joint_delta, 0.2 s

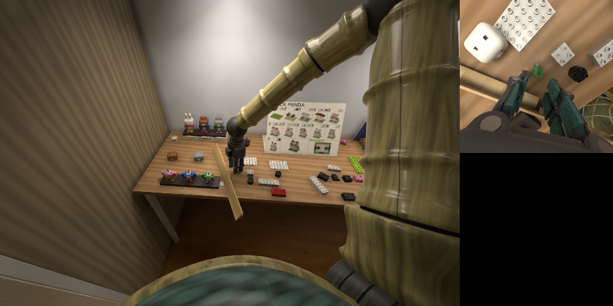R joints 139 25 21 120 -57 -40 -48, 634 -202 816, -1 -1 -100, -99 -15 1, 36. Torso joints 520. Base. Head -16 41. Camera 131 -22 1377, 72 -21 -66, -28 -96 0

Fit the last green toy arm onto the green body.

R494494495501495512508500 E501500
